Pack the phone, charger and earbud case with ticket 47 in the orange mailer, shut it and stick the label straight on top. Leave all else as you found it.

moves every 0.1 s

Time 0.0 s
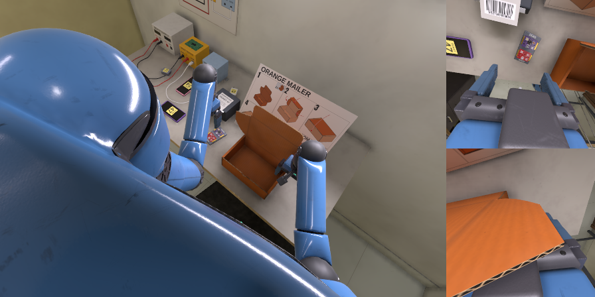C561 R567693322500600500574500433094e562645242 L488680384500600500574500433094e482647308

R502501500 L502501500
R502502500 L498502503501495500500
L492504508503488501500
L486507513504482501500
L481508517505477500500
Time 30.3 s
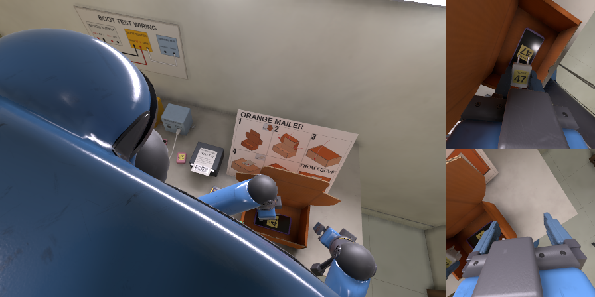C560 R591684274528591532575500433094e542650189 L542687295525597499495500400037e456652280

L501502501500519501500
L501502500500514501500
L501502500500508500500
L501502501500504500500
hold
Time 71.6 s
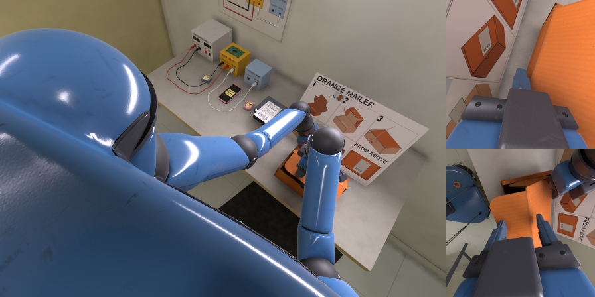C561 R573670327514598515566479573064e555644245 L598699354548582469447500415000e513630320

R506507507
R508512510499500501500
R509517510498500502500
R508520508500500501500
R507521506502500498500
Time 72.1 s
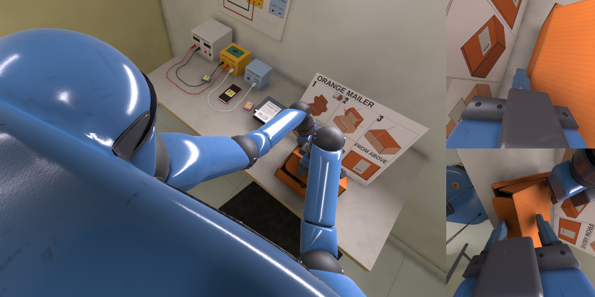C561 R577679332512598514566481573065e557642248 L598699354548582469447500415000e513630320

R503521502506500494500
R499520498511500490500
R496518495509500492500
R495514494502500498500
R494512494494500505500
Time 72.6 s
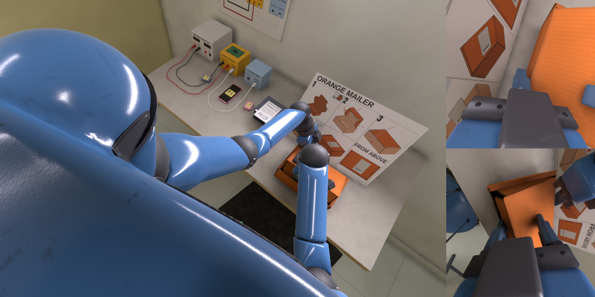C561 R576687330521595523564469571065e554647239 L598699355548582470447500415000e513630320

R495510494488500511500
R496509495486500513497
R497511496485500513500
R497512497488500510500
R499511499494500506500
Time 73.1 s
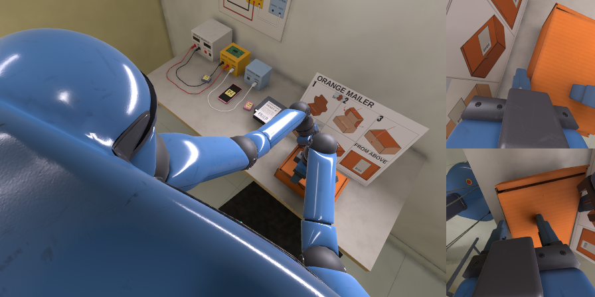C561 R574693328501600501567499574062e558642249 L598699354548582470447500415000e512631319

R499509499
hold
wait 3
R499503499500500500503
hold
hold
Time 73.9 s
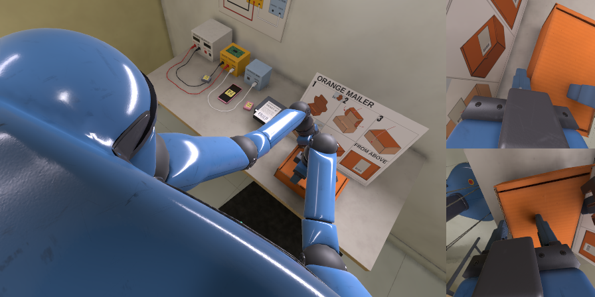C561 R574694329500600500567500574062e558641250 L598699354549582470447500415000e513631320

R500494499 L500492504
R504486499500501500460 L498482509501501500500
R520480499503505498460 L491470516504500499500
R537479497505510496460 L483463521509499497540
R546484495506512496460 L471467523516499495540
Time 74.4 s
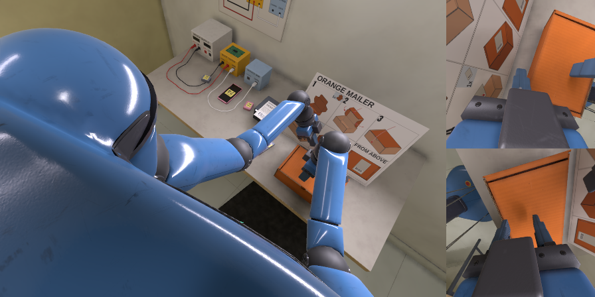C561 R580688328502600503571497570050e561641249 L595689359550583473447505415000e508634318

R550490495507513496460 L462476523521499493540
R551492495507513496471 L456488524523499492540
R551492495507513495500 L452499527525498492540
R541494496505511496500 L451508528526498492533
R527496497503507497500 L451513528526498492500
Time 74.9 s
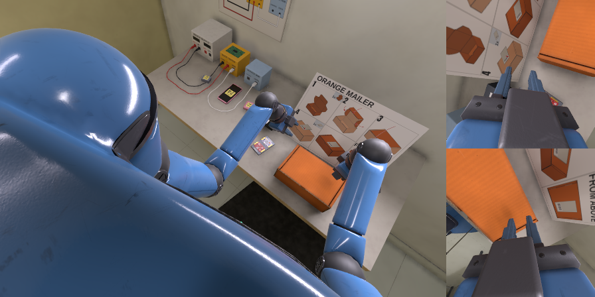C561 R608683325511598514585483550025e568641246 L572681374561579510453546425038e487647303

R514498499502504498500 L451514527525498492500
R505499500 L450514526525498492500
L451513526525498492500
L453513524524498492500
L463510519519498494500
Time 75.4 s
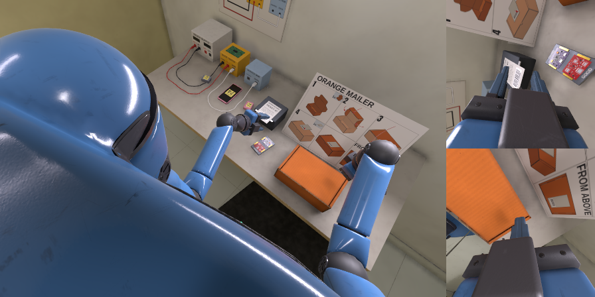C561 R613682325514598515587481545000e570641246 L546688388571556544464581454050e473652288

L476507512512498497500
L488503507507499499500
L495501503503499499500
L498501500
hold
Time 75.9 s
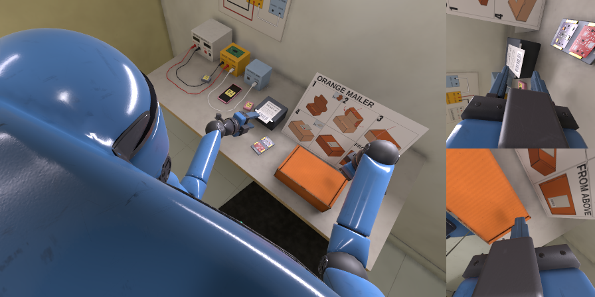C561 R613682325514598515587481545000e569641246 L536690393572544554470590468050e471652286

hold
hold
L505500504
L511501509
L515502513
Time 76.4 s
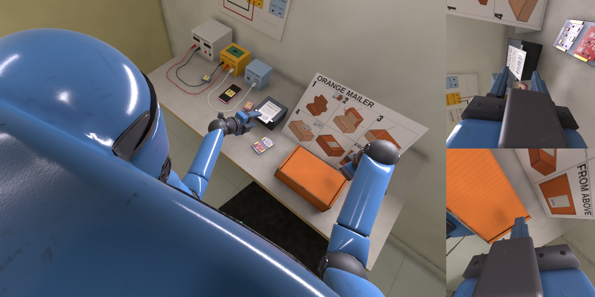C561 R613682325514598515587481545000e569641246 L539691396572544554470590468050e472652288

L518502515501500500500
L516502512
L511501508
L505500504
L501499501
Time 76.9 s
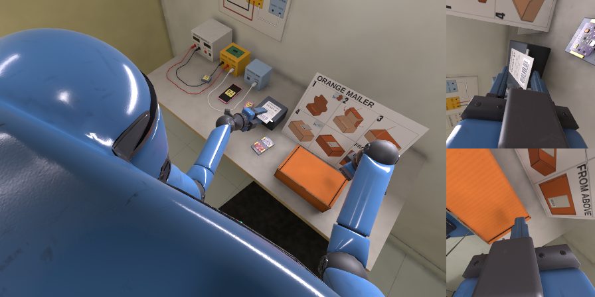C561 R613682325514598515587481545000e569641246 L545692400572543554470590469050e475651295

hold
L500500500500500500460
L500500500500500500460
L500500500500500500460
hold
L500499500500500500460
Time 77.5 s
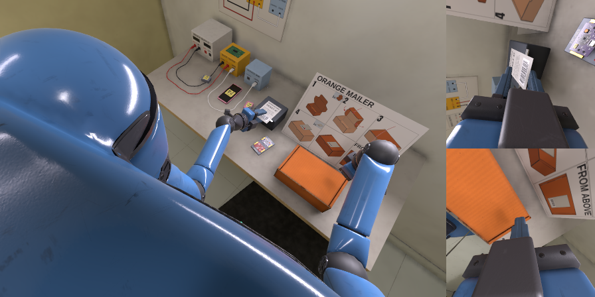C561 R613682325514598515587481545000e569641246 L545692400572543554470590469030e475651295

L500499500500500500471
hold
hold
hold
hold
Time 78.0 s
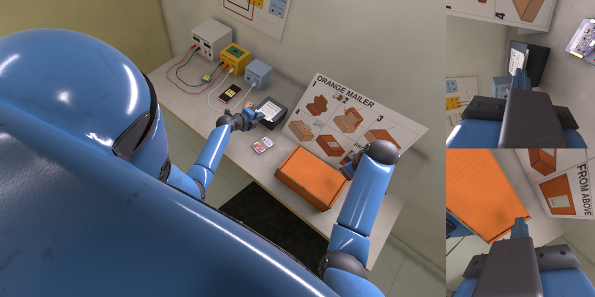C561 R613682325514598515587481545000e569641246 L546692400572543554470590469000e475651295

L500491500
L500481500500500500500
L500468499
L501458496
L509463482
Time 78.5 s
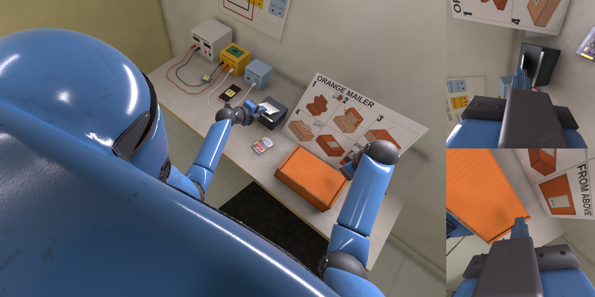C561 R613682325514598515587481545000e569641246 L546679400572543554469590469000e475651293

L518475466501500499500
L524487457502500498500
L526495452
L527498450501500498500
L526499451502500498500
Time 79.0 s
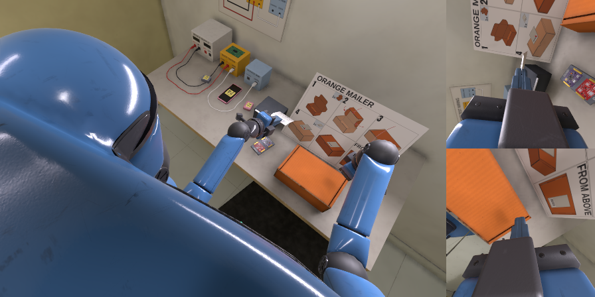C561 R613682325514598515587481545000e569641246 L558672377573541555472591470000e469652279

L526499451502500498500
L526498451501500498500
L526498451501500498500
L527499451501500498500
L527499451501500499500
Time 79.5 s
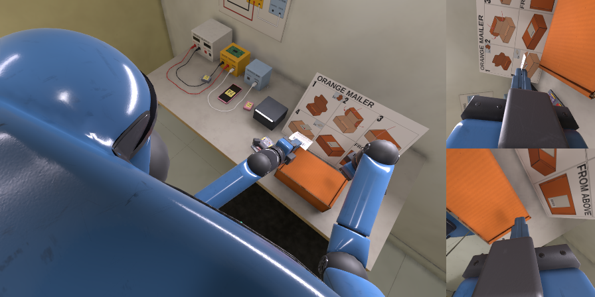C561 R613682325514598515587481545000e569641246 L573671349573537557474593473000e461652274

L526499452502500499500
L525500453501500498500
L523502457501500498500
L515508473
L506513489
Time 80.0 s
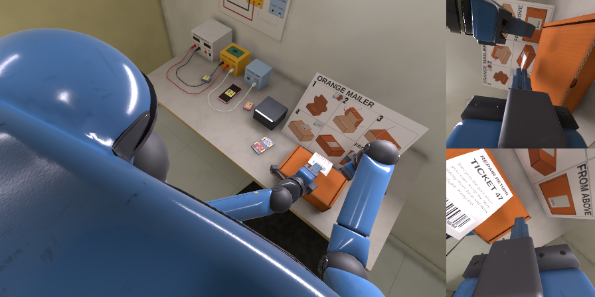C561 R613682325514598515587481545000e569641246 L585672326574534558477594475000e463652278

L502510497
L500505500
hold
hold
hold
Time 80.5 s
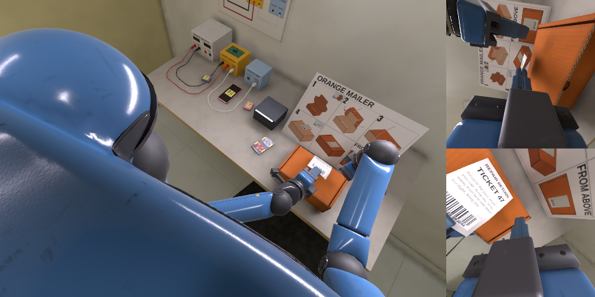C561 R613682325514598515587481545000e569641246 L585675326574534558477594475000e463652278

R492501506 L499508498
R483502514 L497517497
R471505524 L494523495
R464508530 L493526494
R470511524 L494523494
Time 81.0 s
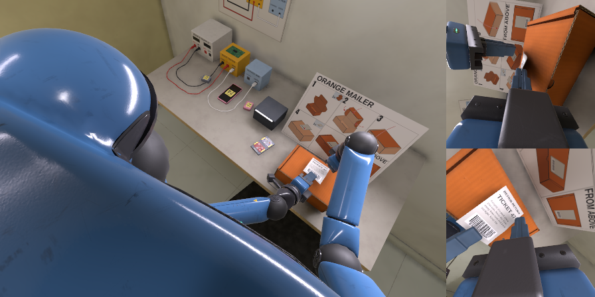C561 R602684334514598515587481545000e566639251 L583685324574534558477594475000e462652278

R481511514 L495518494
R491507506 L497511496
hold
hold
hold
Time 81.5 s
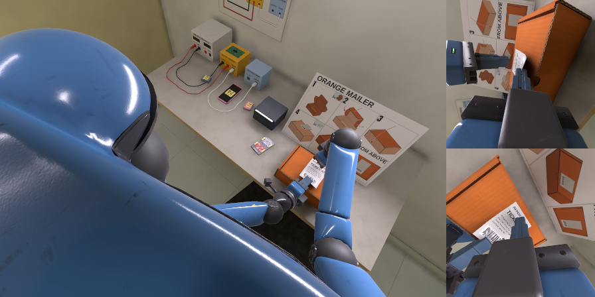C561 R596687338514598515587481545000e564638253 L582690322574534558477594475000e461652278

hold
R500507499
R500514498
R499515497
R499512498 L500499499500500500513
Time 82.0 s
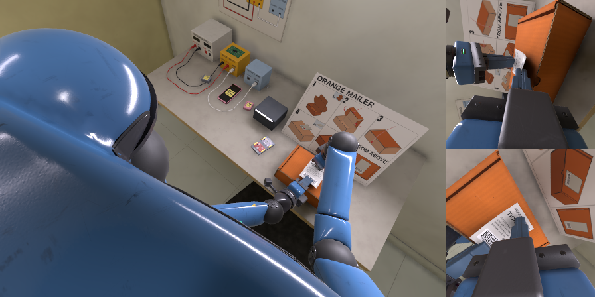C561 R596691338514598515587481545000e564639252 L582690322574534558477594475000e461652278

R499507499
hold
hold
hold
L500501501
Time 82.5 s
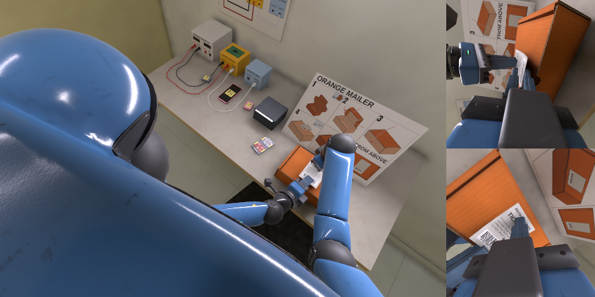C561 R596693338514598516587480545000e564639253 L582690322574534558477594475013e461652279

L499500501
L493498500
R499503499 L484496498
R498498497 L474493497
R494494493 L465488496
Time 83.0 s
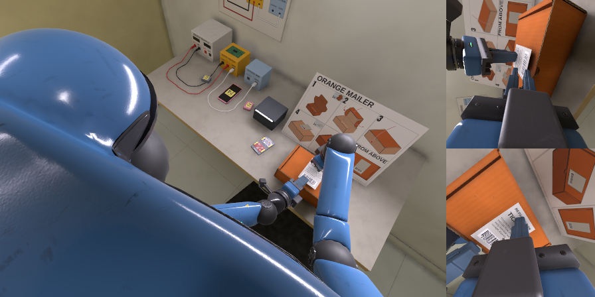C561 R596693337514598515587481545000e563639252 L575688321574534558476594475013e454651277

R487495486 L459481494
R482499481 L456475493500499499540
R486505485 L457473493500499499540
R494509493 L460475494500500500540
R499507499 L471481497500500500540
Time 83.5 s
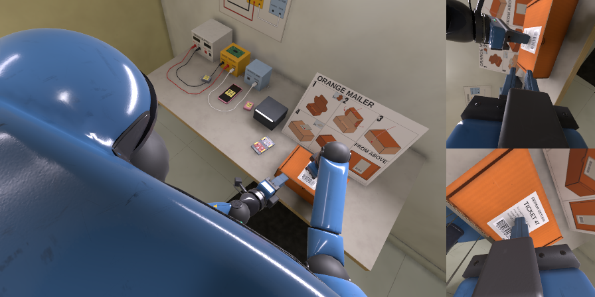C561 R590694331514598516587480545000e560644245 L552675318574534558477594474029e430643276

R500503500 L482488499501500500540
R498498498 L492495500501500500540
R495494495 L499499500500500500536
R489495488
R484499482
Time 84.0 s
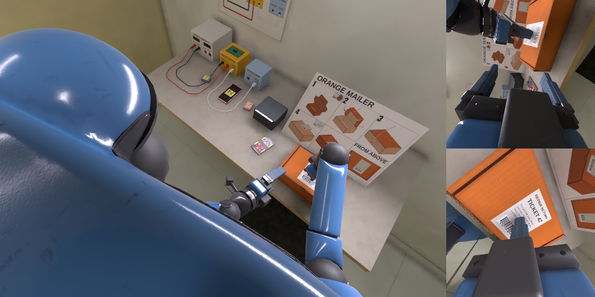C561 R587692327514598515587481545000e558645241 L547672317574534558477594475094e425641274

R487505485
R494509493
R499507499 L500500501
hold
hold
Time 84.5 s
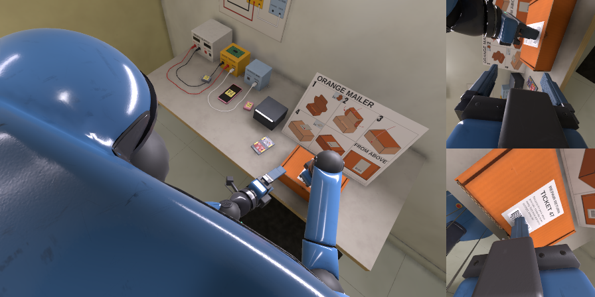C561 R584694324514598516587480545000e557647238 L547672317574534558477594475094e425641275

hold
hold
hold
R500494500
R500484497501501501540
R501474484507506504540
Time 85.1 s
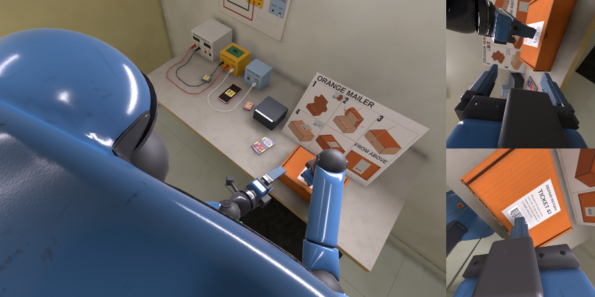C561 R584689322513598517588481543000e557647237 L547672317574534558477594475094e425641274

R502470468513512508540
R503474457517516511540
R503478453520518512540
R503481453520518512540
R503482456518517512540
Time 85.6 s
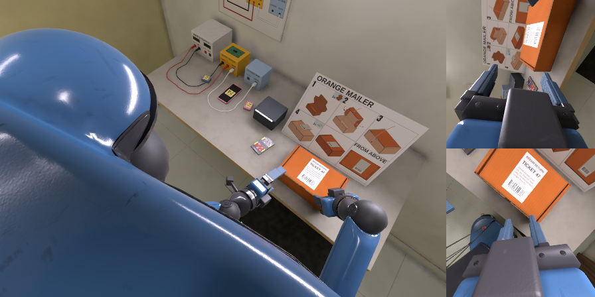C561 R585676299503588547599492509044e550652209 L547672317574534558477594475094e425641275

R503485466514514509540
R502490478510509506540
R501495490505505503529
hold
R501500500
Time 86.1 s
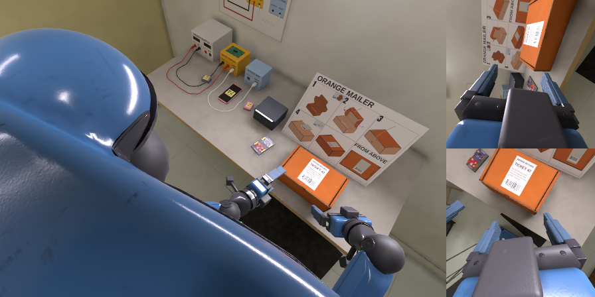C561 R586672290503582557600500496094e541651195 L547672317574534558477594475094e425641275

hold
hold
hold
hold
hold
hold
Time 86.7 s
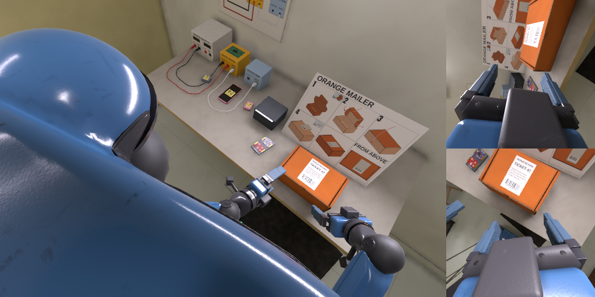C561 R586672290503582557600500496094e541651195 L547672317574534558477594475094e425641275

hold
hold
hold
hold
hold
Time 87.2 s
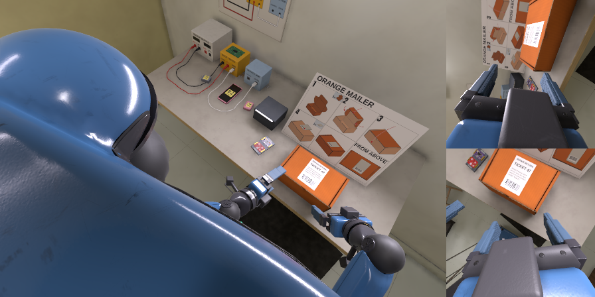C561 R586672290503582557600500496094e541651195 L547672317574534558477594475094e425641275

done
